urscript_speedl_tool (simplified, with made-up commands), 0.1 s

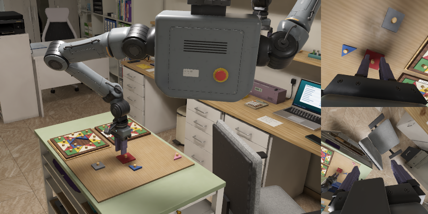R 459 335 1579, 0 100 0, 99 0 -17, 94. L -167 797 1373, -1 100 0, -71 0 70, 30. Base. Camera 866, 1 39 92, 100 -2 0

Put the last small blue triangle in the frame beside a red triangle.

right: speedl(in_tool([0.000, 0.000, 0.000, 0.00, 0.00, 0.00]), a=5)
right: rq_move(0)
left: speedl(in_tool([-0.009, -0.206, -0.002, 0.00, 0.00, 0.00]), a=5)
left: rq_move(174)
set_base([0.000, 0.000, 0.00])
